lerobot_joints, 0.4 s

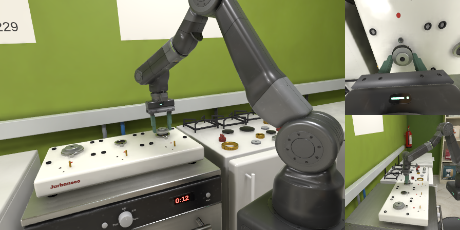R joints -12 41 75 0 64 27, 608 53 952, -1 0 -100, 26 97 0, 55. Torso joints 444. Base. Camera -159 528 1215, 80 -56 -23, -58 -81 -7
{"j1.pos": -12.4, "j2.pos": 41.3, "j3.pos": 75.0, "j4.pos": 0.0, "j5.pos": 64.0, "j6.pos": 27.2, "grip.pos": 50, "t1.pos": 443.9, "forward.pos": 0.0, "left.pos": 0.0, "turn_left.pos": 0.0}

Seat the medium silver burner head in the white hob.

{"j1.pos": -12.3, "j2.pos": 41.8, "j3.pos": 75.5, "j4.pos": 0.0, "j5.pos": 62.9, "j6.pos": 27.2, "grip.pos": 41, "t1.pos": 444.0, "forward.pos": 0.1, "left.pos": 0.0, "turn_left.pos": 0.0}
